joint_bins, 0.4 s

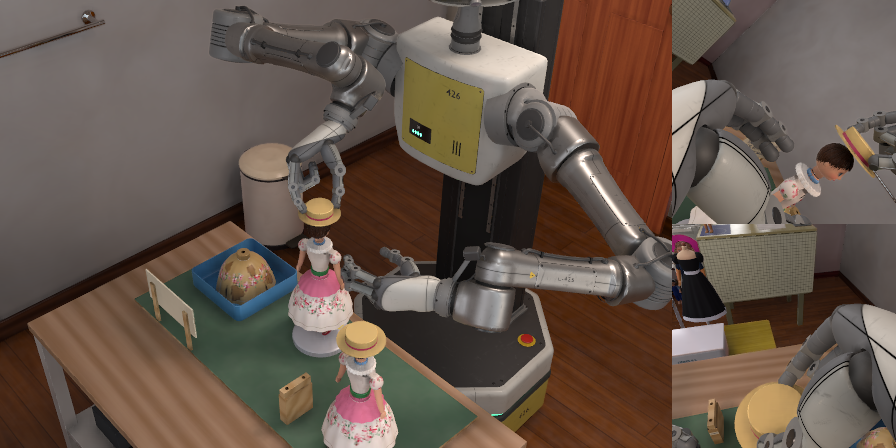R joints 106 34 -65 99 -118 92 -51, 602 108 333, 31 48 -82, 85 -53 1, 28, tips 13 18 134, 16 77 135, 7 49 68, -11 47 60. L joints 29 70 -16 110 142 -39 29, 587 219 262, -27 -96 -7, -96 27 0, 58, tips 13 -14 134, 25 -88 136, 7 -88 135, -11 -44 71. Torso joints 521. Base. Camera 1463 1016 1239, -56 -56 -61, -70 71 -1

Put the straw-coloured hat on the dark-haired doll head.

126 128 127 128 126 127 128 33 128 128 127 128 128 128 128 128 128 128 128 128 128 128 128 128 128 128 128 142 128 128 128 128 128 128 128 128 128 128 128 128 128 128 128 128
